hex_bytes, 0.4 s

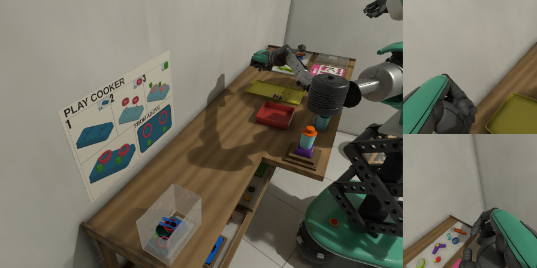R 795 345 1438, -76 64 13, 9 -9 99, 12, tips 18 28 107, 18 66 107, 6 44 74, -10 40 66, -22 39 60. L 259 508 1170, -10 90 43, 51 42 -75, 0, tips 22 -44 81, 17 -47 124, 6 -43 74, -10 -40 66, -22 -39 60. Base. Camera 650, 0 60 80, 100 0 0

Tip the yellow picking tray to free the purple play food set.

800800800800800800E05800800800800800800800800800800800800800800800800800800800800800FED80080080080080080080080080080080080080080080078AAD98B3
